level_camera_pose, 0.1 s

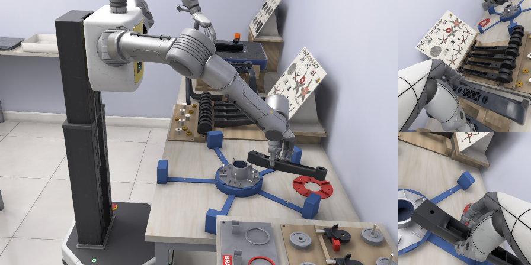R 287 695 1149, -9 98 -15, 61 17 77, 28, tips 15 28 134, 26 71 135, 7 72 135, -11 72 132. L 32 526 2091, 0 100 0, -75 0 66, 104, tips 9 10 133, 25 -112 135, 6 -113 135, -11 -113 131. Base. Camera 1620, 2 46 89, 100 -4 0
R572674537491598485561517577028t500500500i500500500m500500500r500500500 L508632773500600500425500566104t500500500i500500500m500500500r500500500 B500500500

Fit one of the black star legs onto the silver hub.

R572676537492598484561517577013t504539484i497478492m499488495r500492497
